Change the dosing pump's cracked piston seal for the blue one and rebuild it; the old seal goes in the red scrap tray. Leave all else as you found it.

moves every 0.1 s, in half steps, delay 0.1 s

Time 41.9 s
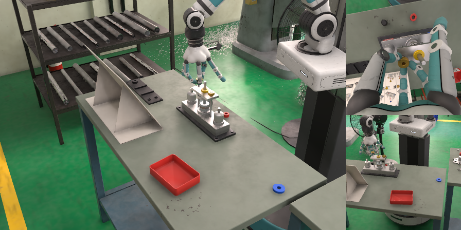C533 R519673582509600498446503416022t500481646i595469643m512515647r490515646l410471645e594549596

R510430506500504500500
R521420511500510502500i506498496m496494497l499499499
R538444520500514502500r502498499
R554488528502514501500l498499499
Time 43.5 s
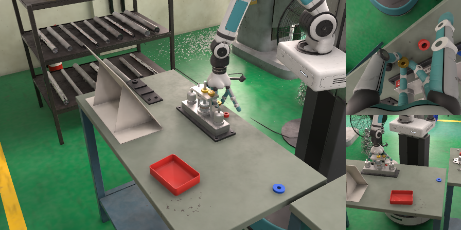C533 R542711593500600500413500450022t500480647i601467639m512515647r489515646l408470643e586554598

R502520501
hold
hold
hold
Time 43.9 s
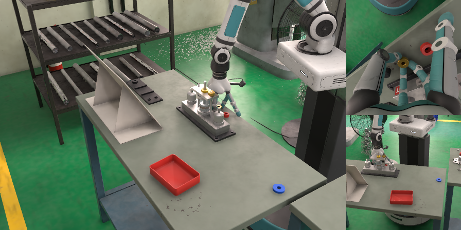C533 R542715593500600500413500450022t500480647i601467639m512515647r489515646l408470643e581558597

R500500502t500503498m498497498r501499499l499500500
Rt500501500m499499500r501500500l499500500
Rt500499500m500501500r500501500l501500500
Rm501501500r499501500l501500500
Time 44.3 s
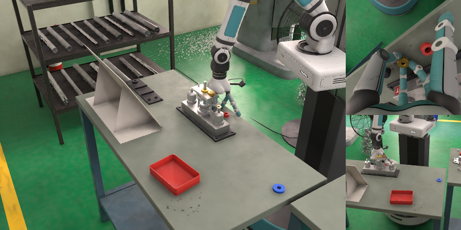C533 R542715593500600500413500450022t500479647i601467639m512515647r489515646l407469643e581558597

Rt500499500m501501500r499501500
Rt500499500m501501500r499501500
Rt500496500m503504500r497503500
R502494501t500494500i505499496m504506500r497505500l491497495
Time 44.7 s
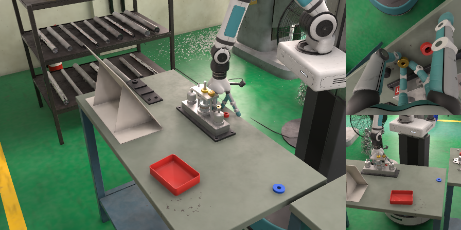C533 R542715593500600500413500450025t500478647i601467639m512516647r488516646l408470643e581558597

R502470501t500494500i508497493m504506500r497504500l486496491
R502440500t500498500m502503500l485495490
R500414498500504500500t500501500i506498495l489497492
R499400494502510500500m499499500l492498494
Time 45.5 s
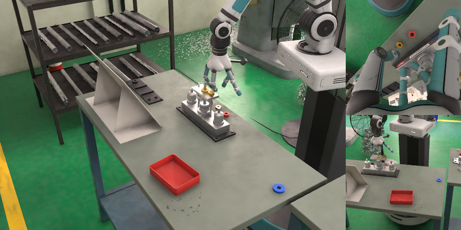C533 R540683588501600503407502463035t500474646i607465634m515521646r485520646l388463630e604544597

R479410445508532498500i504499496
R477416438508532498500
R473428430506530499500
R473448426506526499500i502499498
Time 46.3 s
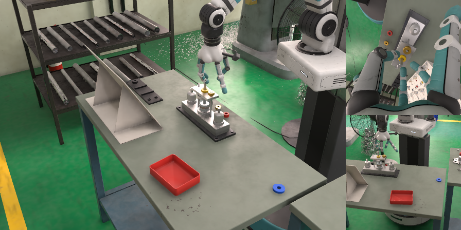C533 R530665563504599512400504501035t500474646i608465633m515521646r485520646l387463629e606544589

R500564502
R503540503i502499498
R503518503
hold
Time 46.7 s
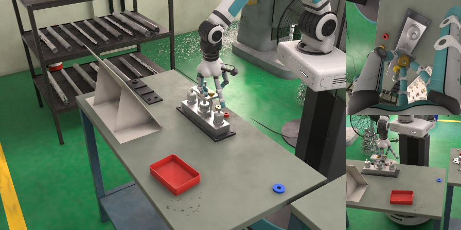C533 R530677562504599512400504502035t500474647i608465633m515521646r485520646l387463629e599548586

Ri504499496
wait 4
R503498503
hold
hold
hold
Rt500503500m498498500r502498500
Rt500507500m496495500r504495500
R500498502500498500500t500510500m494492500r506492500
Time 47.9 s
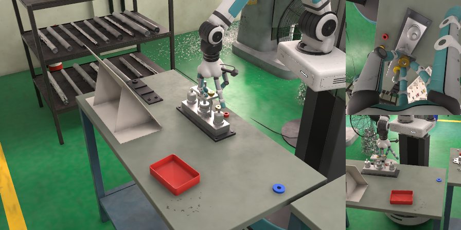C533 R530678563504599512400504502034t500475647i608465633m515520646r485520646l387463629e599548586

Rt500502499m499498499r501498499
R503498503500498500500t500505497i503499498m496495497r503496497l502501502
R503500503500490500500t500511493i499500500m494491494r505493495l505502505
R503498503500452500500t500510495i496501503m494492495r505494496l506502505
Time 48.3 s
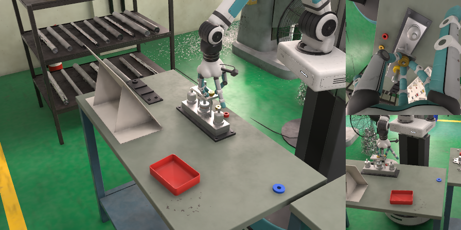C533 R530678562504599512400504501024t500480646i609465633m512517647r489515646l388463629e599548586

R505498503500412500500i494502505m494491495r505494497l506502505
R505498503500394500500t500509495i494502505l506502505
R505496503500394500500t500511494i494502505m493489493r507492495l506502505
R503496503500398500500t500512493i494502504m493487492r508491493l506502505
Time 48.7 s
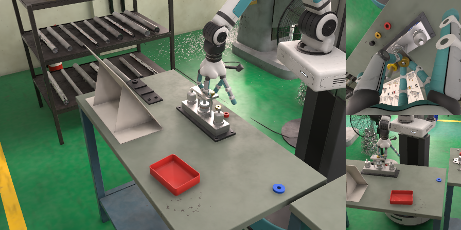C533 R530678562497599512415504448021t500483645i604466637m511517646r489515646l394466635e601547586

R503498503500402500500
R503496505500406500500i498501501r509491494
R503496505500410500500i497501502
R503496505500420500500i496501503
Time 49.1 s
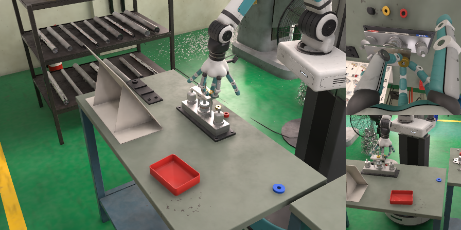C533 R530678563490599507473504404021t500483645i598468641m511517646r489514645l400467640e605545588

R503496505500450500500
Ri498500501
Ri503499498
hold
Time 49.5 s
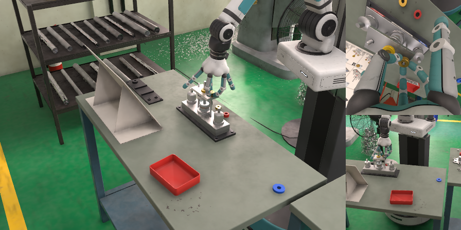C533 R530678563488599502512504401021t500483645i595469643m511517646r489514646l400467640e606545589

R503498503500500500500i502500499r510491493
Ri501500499
hold
hold
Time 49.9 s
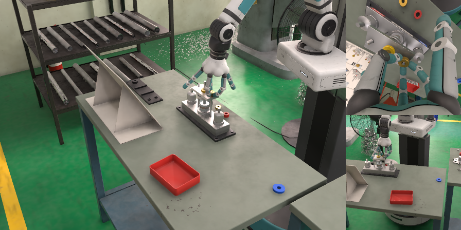C533 R530678563488599502513504401021t500483645i598468641m511517646r489514646l400468640e606545589

Rt500510495i499500500m495489494r509493495
Rt500504498i499500501m498495498r504497498
Rt500499500m500501500r499500500
hold
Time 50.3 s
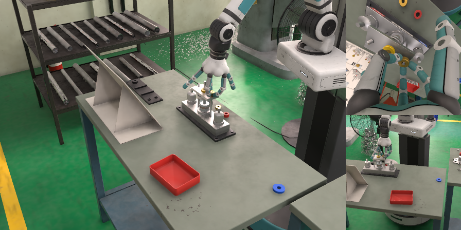C533 R530678562488599502513504401021t500483645i597468641m511517646r489515646l400468640e606545589

Rt500499500m500500499r500501500
R503498503500502500500m501500499r500501499
R500498500498512499500t500498500m502501500r500502500
R497498497496524499500t500494500i504499497m505505500r497505499l497499498
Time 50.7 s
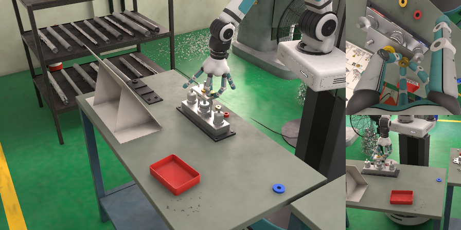C533 R530678563488599503512504401025t500481645i597468642m511518646r487516646l400468640e606545589

R493498489495540497500t500489501i509497493m506508501r495509500l494498495
R490498484493556496500t500486501i508498494m508509501r493510501l491497493
R488498482492570494500t500486501i509497493m508510501r492511501l493498495
R487498480492578494500t500486500i509497493m508510500r492510501l494498495
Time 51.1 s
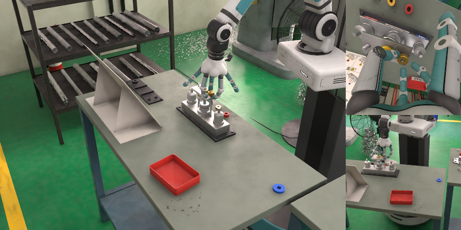C533 R529678560491600502483500401043t500471646i603466637m517525646r483523646l397467638e603546588

R487498478492580494500t500485500m507510500r493510500l496499496
R488498476494580493500t500485499i505498496m507510500r493510500l494498495
R487498480496572493500t500486498m507510500r493510500
R487498487497558495500t500486498m507510500r493510500
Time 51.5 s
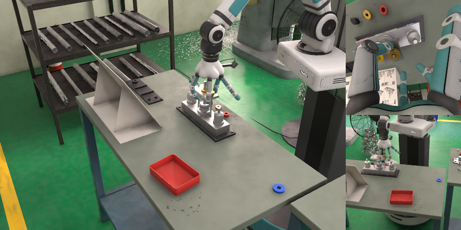C533 R526678555497600501430499429076t500449647i611464631m526536647r474535647l391465632e599548585

R475498508498532499500t500491500m508510500r493510500
R461498528t500495501i501500499m508510500r493510500
R456498533m505507500
R454498525500500500500
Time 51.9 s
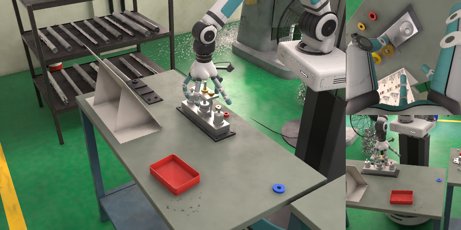C533 R520678556500600500413500450104t500435646i612463629m534547647r466546647l388463629e594551585

R448498506t500506501
R452498487t500507501
R490498476
R531496472t500501500
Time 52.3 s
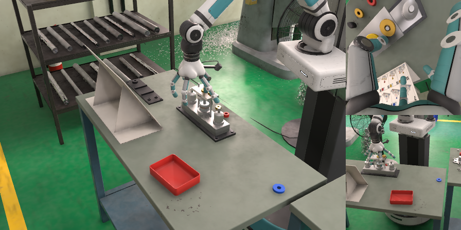C533 R510678557501600500413501451109t500437647i613463629m537551647r463550647l388463629e588555585

R547494473t500499500
R551498480
R557500499t500491500
R556500518t500487500
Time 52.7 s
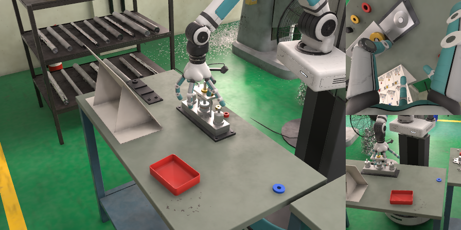C533 R517677551499600500413500450103t500447647i613463629m537551647r463550647l388463629e592553583

R518498533t500488499
R473498535t500497500
R454500531t500502500
R454500523
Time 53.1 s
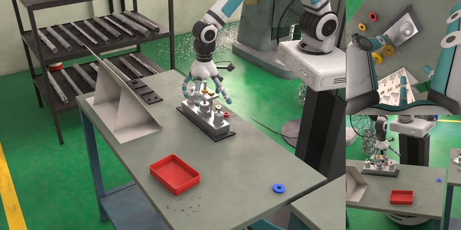C533 R520677556500600500413500450112t500433646i613463629m537551647r463550647l388463629e594551585

R450498506t500507500
R454496488t500508500
R490496476t500504500
R530498470t500501500
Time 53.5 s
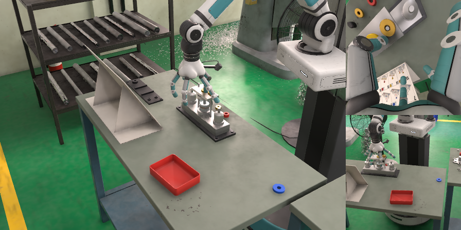C533 R510677557500600500413501450109t500437646i613463629m537551647r463550647l388463629e588555585

R547496473t500499500
R551498482
R557500499t500491501
R554500518t500487501
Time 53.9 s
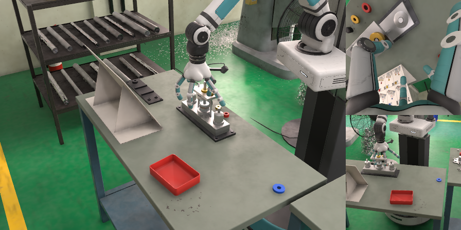C533 R517677551499600500413500450103t500447646i613463629m537551647r463550647l388463629e592553583

R516498533t500488500
R473498535t500498500
R456500531t500502500
R456500523
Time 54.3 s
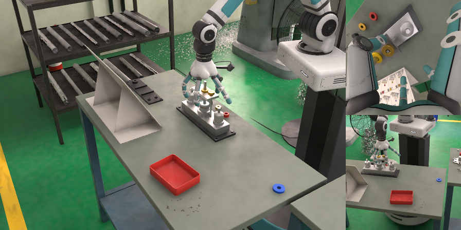C533 R520677556500600500413500450112t500433647i613463629m537551647r463550647l388463629e594551585

R450498506t500507500
R452496489t500508500
R490498476
R530498470t500501500
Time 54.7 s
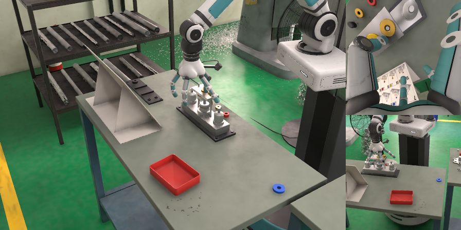C533 R510677557500600500413501450109t500437647i613463629m537551647r463550647l388463629e588555585

R547496473t500499500
R551496482
R557498499t500491500
R556500518t500487501
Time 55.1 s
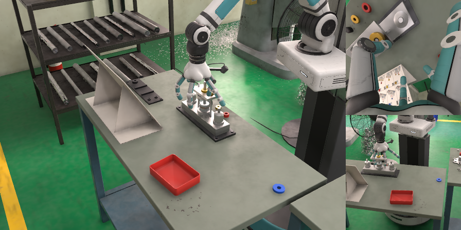C533 R517677551499600500413500450103t500447646i613463629m537551647r463550647l388463629e592553583

R516500533t500488500
R473498535t500498500
R456500531t500502500
R456498523
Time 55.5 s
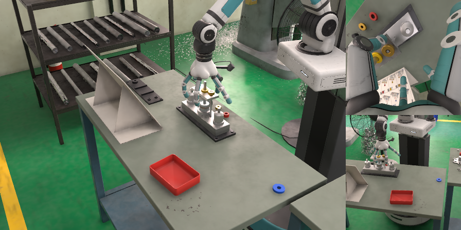C533 R520677556500600500413500450112t500433647i613463629m537551647r463550647l388463629e594551585

R450496507t500507500
R449498491t500508500
R469500489
Rt500501500
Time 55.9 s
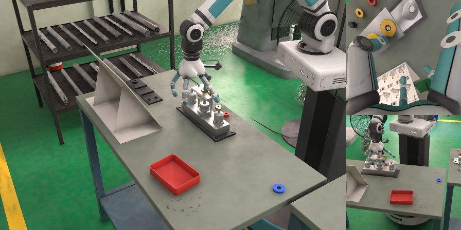C533 R509677557500600500413500450109t500437647i613463629m537551647r463550647l388463629e588555585

Rt500499500
hold
R504498501
R520498489
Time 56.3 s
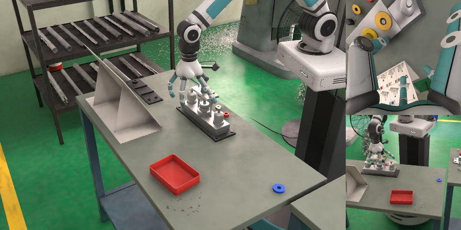C533 R508677557500600500413500450109t500438647i613463629m537551647r463550647l388463629e587556584

R540498476
R547496473
R550498478
R557500499t500491501
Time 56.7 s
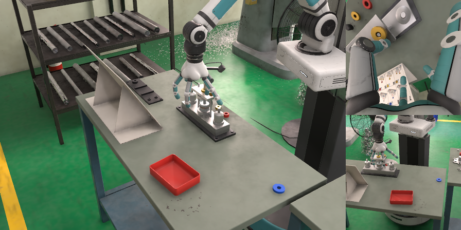C533 R514677552499600500413500450104t500445646i613463629m537551647r463550647l388463629e591553583

R556500520t500487501
R518498533t500488500
R473498533t500498500
R454500531t500502500
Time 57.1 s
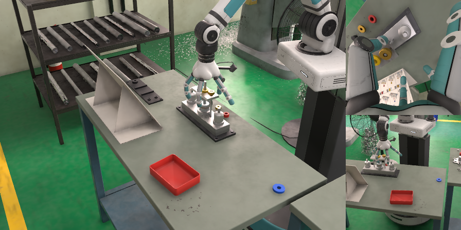C533 R523677554499600500413500450111t500434647i613463629m537551647r463550647l388463629e596550585

R454498523
R450496506t500507500
R452496489t500508500
R490498476
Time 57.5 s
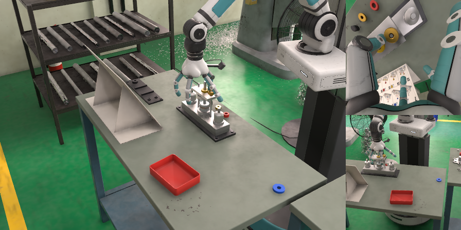C533 R512677558500600500413500450111t500434647i613463629m537551647r463550647l388463629e590554585

R530498470t500501500
R547496473t500499500
R551498482t500496500
R557500499t500491500
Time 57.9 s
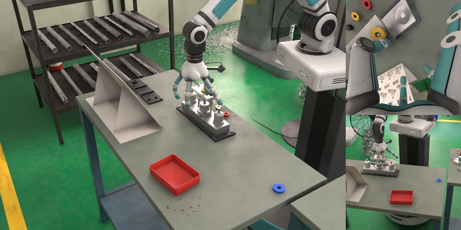C533 R514677552499600500413500450104t500445646i613463629m537551647r463550647l388463629e591553583

R554500518t500487500
R516498533t500488500
R473498535t500498500
R456500531t500502500
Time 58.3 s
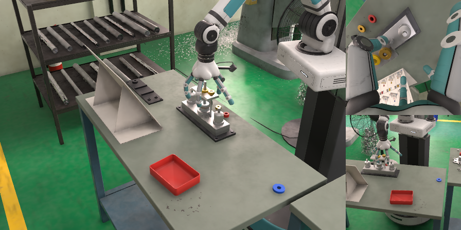C533 R523677554499600500413500450111t500435646i613463629m537551647r463550647l388463629e596550585

R456498523
R450496506t500507501
R452498489t500508501
R490498476
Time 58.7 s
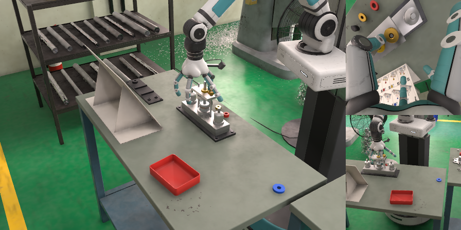C533 R512677558500600500413500450111t500434646i613463629m537551647r463550647l388463629e590554585

R530498470t500501500
R547496475t500499500
R551498482
R557500499t500491500
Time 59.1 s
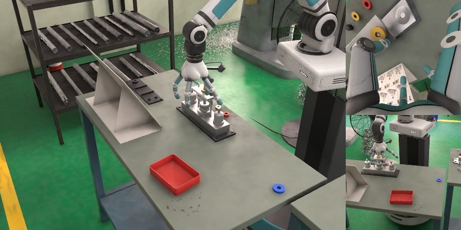C533 R514677552499600500413500450104t500445647i613463629m537551647r463550647l388463629e591553583

R556500518t500486500
R516498533t500488499
R473498535t500497500
R456500531t500502500
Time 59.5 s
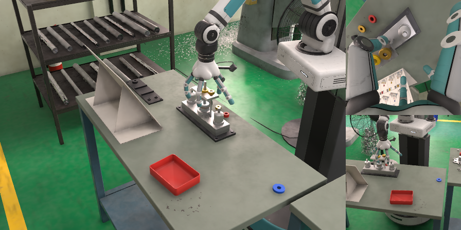C533 R523676554499600500413500450111t500435647i613463629m537551647r463550647l388463629e596550585

R456498523
R450498506t500507500
R452498489t500508500
R490498476
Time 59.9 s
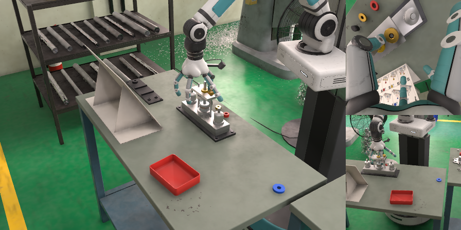C533 R512677558500600500413500450111t500434646i613463629m537551647r463550647l388463629e590554585

R530496470t500501500
R547494473t500499500
R551498482
R557500499t500491501
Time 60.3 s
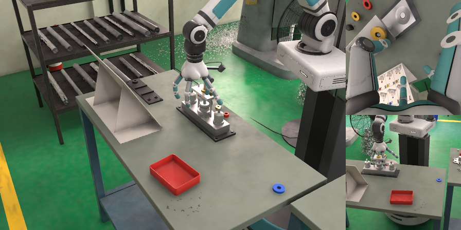C533 R514676552499600500413500450104t500445646i613463629m537551647r463550647l388463629e591553583

R554500518t500487501
R516498533t500488500
R473498535t500498500
R456502531t500502500
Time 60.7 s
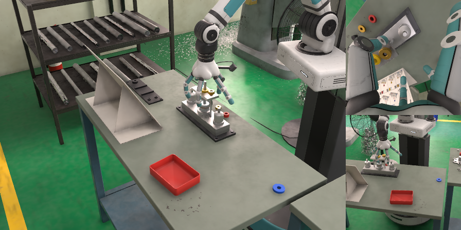C533 R523676554499600500413500450111t500435647i613463629m537551647r463550647l388463629e596550585

R456500523
R450498506t500507500
R452496489t500508500
R490498476
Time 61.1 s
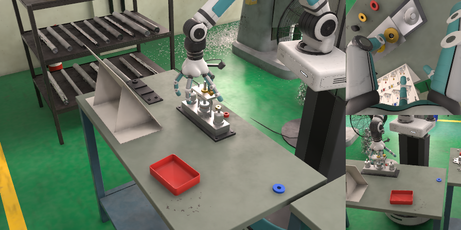C533 R512677558500600500413500450111t500434647i613463629m537551647r463550647l388463629e590554585

R530498470t500501500
R547496475t500499500
R551498482t500496500
R557500499t500491500
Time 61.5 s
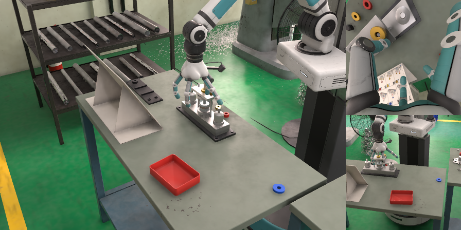C533 R514676552499600500413500450104t500444646i613463629m537551647r463550647l388463629e591553583

R552500519t500489500
R513498530t500494500
R477498534t500499500
R483500535t500502500
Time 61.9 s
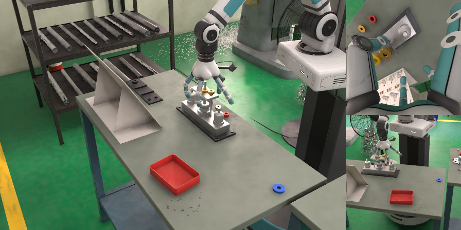C533 R523676554500600500413500450111t500435646i613463629m537551647r463550647l388463629e596550585

R505500532
R513498520
hold
R503498503
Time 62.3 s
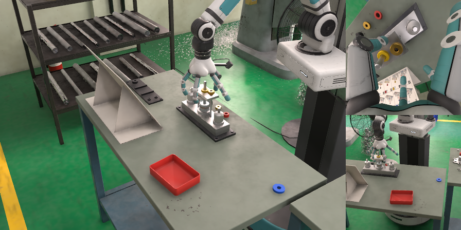C533 R521677560500600500413500450110t500437646i613463629m537551647r463550647l388463629e596550587

hold
R503498503t500502500m499499500r501499500
R509500504502500500500t500505500m497496500r503496500
R516500507504502501500t500508500m495493500r505493500
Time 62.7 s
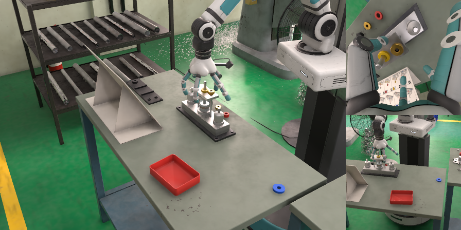C533 R521677560500600500413500450109t500437646i613463629m537551647r463550647l388463629e596550587

R520500508504504501500t500510500m494491500r506491500
R522498507504506501500t500511500m493491500r507491500
R522500507506508501500t500512500m493490500r507490500
R520500508506508501500t500511500m493490500r507490500
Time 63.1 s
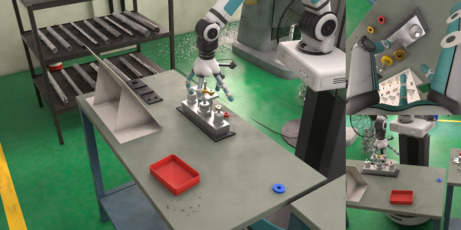C533 R525677561500600503412501453089t500447646i613463629m531543647r469542647l388463629e598548587

R520500508504510499500t500511500m493490500r507490500
R518498508504512499500t500511500m493490500r507490500
R514498505504514501500t500512500m493490500r507490500
R509500504502514501500t500512500m493490499r507490499
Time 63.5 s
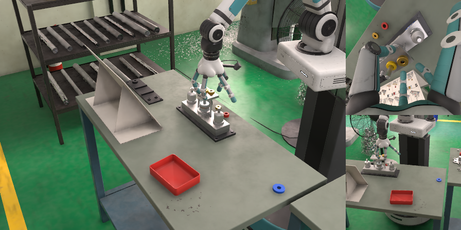C533 R529677562500600508408503460061t500461646i613463629m523532647r477531647l388463629e600547587

R507500503500512500500t500512500m493490499r507490499
R503498503500510500500t500511500m493490500r508490500
R501498504500508502500t500511500m493490500r507491500
Rt500508500
